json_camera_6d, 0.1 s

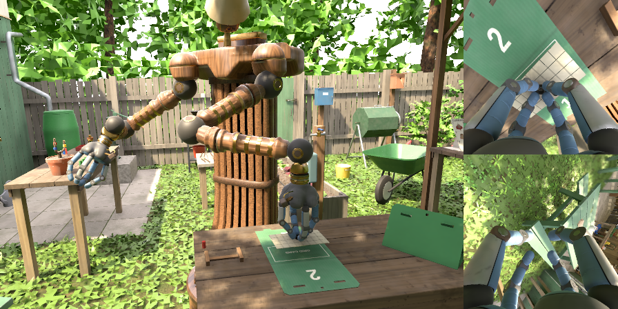R -636 111 1315, -41 86 -30, -88 -46 -10, 50, tips 0 -35 179, 35 0 179, 0 35 179, -35 0 179. L 225 266 1054, 3 98 20, -99 6 -14, 16, tips 0 18 179, 19 -1 179, 0 -17 179, -17 0 179. Base. Camera 552, -3 -98 -21
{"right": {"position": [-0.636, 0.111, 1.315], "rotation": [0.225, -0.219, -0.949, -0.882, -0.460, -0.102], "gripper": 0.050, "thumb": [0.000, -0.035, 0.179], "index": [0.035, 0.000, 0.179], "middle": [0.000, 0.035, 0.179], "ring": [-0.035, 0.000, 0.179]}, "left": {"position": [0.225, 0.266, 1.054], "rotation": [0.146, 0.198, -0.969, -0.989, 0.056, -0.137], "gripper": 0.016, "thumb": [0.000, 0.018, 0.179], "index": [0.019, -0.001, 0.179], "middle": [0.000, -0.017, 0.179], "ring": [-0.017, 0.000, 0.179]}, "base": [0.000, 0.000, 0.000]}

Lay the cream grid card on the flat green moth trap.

{"right": {"position": [-0.637, 0.111, 1.315], "rotation": [0.225, -0.219, -0.949, -0.882, -0.460, -0.102], "gripper": 0.050, "thumb": [0.000, -0.035, 0.179], "index": [0.034, 0.000, 0.179], "middle": [0.000, 0.035, 0.179], "ring": [-0.035, 0.000, 0.179]}, "left": {"position": [0.223, 0.265, 1.054], "rotation": [0.146, 0.198, -0.969, -0.989, 0.060, -0.137], "gripper": 0.001, "thumb": [0.000, 0.012, 0.176], "index": [0.009, 0.001, 0.175], "middle": [0.000, -0.010, 0.175], "ring": [-0.009, 0.000, 0.175]}, "base": [0.000, 0.000, 0.000]}
